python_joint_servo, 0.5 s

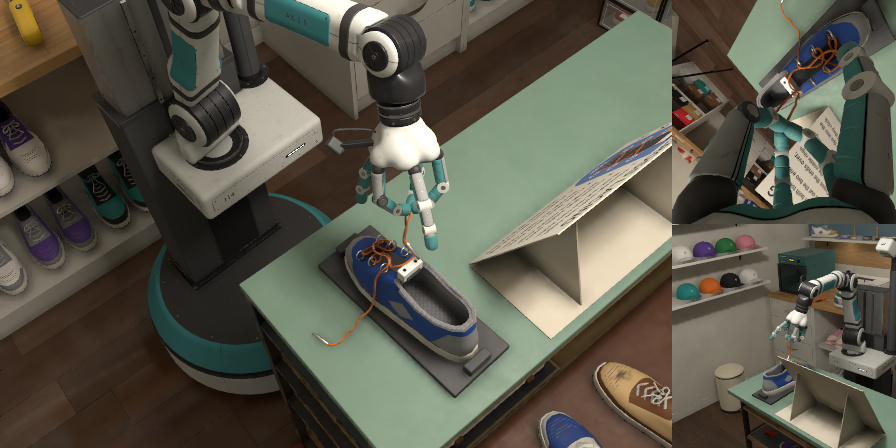R joints -10 8 79 -16 75 -71, 629 31 237, 35 -21 -91, 16 97 -16, 0, tips 0 -6 135, 89 -29 145, 4 4 136, -7 5 134, -89 -29 145. Torso joints 455. Base. Camera 1087 -420 1114, -48 33 -81, 66 75 -8
arm.servo_j([-0.169, 0.136, 1.380, -0.277, 1.312, -1.245])
arm.gripper.move(0.000)
arm.move_thumb(0.000, -0.006, 0.135)
arm.move_index(0.089, -0.029, 0.145)
arm.move_middle(0.004, 0.004, 0.136)
arm.move_ring(-0.007, 0.005, 0.134)
arm.move_little(-0.089, -0.029, 0.145)
torso.move(0.455)
base.move(0.000, 0.000, 0.000)

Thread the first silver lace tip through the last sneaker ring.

arm.servo_j([-0.152, 0.083, 1.399, -0.253, 1.260, -0.996])
arm.move_thumb(0.000, 0.005, 0.125)
arm.move_middle(-0.004, -0.005, 0.128)
arm.move_ring(0.001, -0.001, 0.127)
